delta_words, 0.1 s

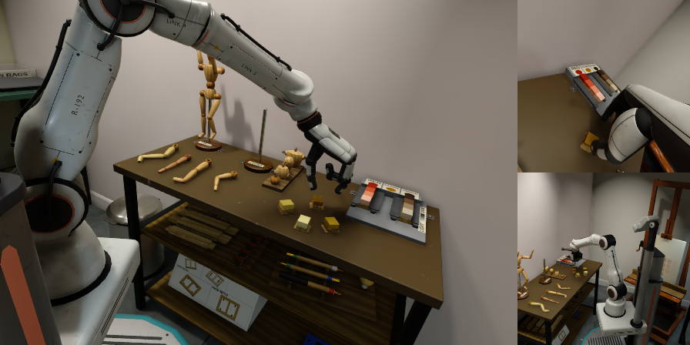R 237 375 749, 2 100 1, 99 -1 -13, 30, tips 21 30 176, 22 102 178, 9 62 106, -14 57 93, -30 55 85. Base. Camera 450, 5 43 90, 99 -11 0

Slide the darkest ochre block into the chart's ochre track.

R left 14 down 11 away 2 ccw 1 tipleft 1 open 1t500500500i500500500m500500500r500500500l500500500 B500500500
